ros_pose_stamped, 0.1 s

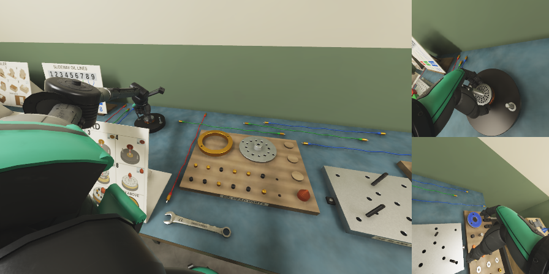R 662 -299 300, 1 0 -100, 99 -17 1, 96, tips 15 -12 123, 23 104 125, 6 106 125, -10 40 69, -21 38 63. L 446 759 49, -1 -2 -100, -35 -94 2, 48, tips 15 -15 124, 24 -78 126, 6 -77 125, -10 -42 56, -22 -42 51. Base. Head 38 39. Camera 88 53 517, 58 48 -65, 62 -79 -3
right_pose: {position: {x: 0.6623, y: -0.2990, z: 0.3001}, orientation: {x: 0.764, y: 0.646, z: 0.004, w: 0.003}}
right_gripper: {position: 0.0960}
right_thumb: {thumb_x: 0.0152, thumb_y: -0.0119, thumb_z: 0.1231}
right_index: {index_x: 0.0232, index_y: 0.1038, index_z: 0.1247}
right_middle: {middle_x: 0.0061, middle_y: 0.1057, middle_z: 0.1253}
right_ring: {ring_x: -0.0102, ring_y: 0.0401, ring_z: 0.0688}
right_little: {little_x: -0.0212, little_y: 0.0385, little_z: 0.0626}
left_pose: {position: {x: 0.4460, y: 0.7588, z: 0.0485}, orientation: {x: 0.984, y: -0.179, z: -0.004, w: 0.008}}
left_gripper: {position: 0.0481}
left_thumb: {thumb_x: 0.0154, thumb_y: -0.0147, thumb_z: 0.1242}
left_index: {index_x: 0.0240, index_y: -0.0782, index_z: 0.1256}
left_middle: {middle_x: 0.0063, middle_y: -0.0775, middle_z: 0.1252}
left_ring: {ring_x: -0.0101, ring_y: -0.0423, ring_z: 0.0562}
left_little: {little_x: -0.0220, little_y: -0.0420, little_z: 0.0510}
base: {forward: 0.0000, left: 0.0000, turn_left: 0.000}
head: {pan: 0.665, tilt: 0.675}

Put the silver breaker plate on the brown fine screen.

right_pose: {position: {x: 0.6621, y: -0.2991, z: 0.3002}, orientation: {x: 0.764, y: 0.646, z: 0.004, w: 0.003}}
right_gripper: {position: 0.0808}
right_thumb: {thumb_x: 0.0152, thumb_y: -0.0009, thumb_z: 0.1241}
right_index: {index_x: 0.0242, index_y: 0.0898, index_z: 0.1257}
right_middle: {middle_x: 0.0061, middle_y: 0.0937, middle_z: 0.1253}
right_ring: {ring_x: -0.0102, ring_y: 0.0402, ring_z: 0.0664}
right_little: {little_x: -0.0210, little_y: 0.0385, little_z: 0.0598}
left_pose: {position: {x: 0.4462, y: 0.7589, z: 0.0481}, orientation: {x: 0.984, y: -0.179, z: -0.004, w: 0.010}}
left_gripper: {position: 0.0468}
left_thumb: {thumb_x: 0.0154, thumb_y: -0.0137, thumb_z: 0.1242}
left_index: {index_x: 0.0240, index_y: -0.0792, index_z: 0.1256}
left_middle: {middle_x: 0.0063, middle_y: -0.0785, middle_z: 0.1252}
left_ring: {ring_x: -0.0101, ring_y: -0.0413, ring_z: 0.0562}
left_little: {little_x: -0.0215, little_y: -0.0416, little_z: 0.0512}
base: {forward: 0.0000, left: 0.0001, turn_left: 0.000}
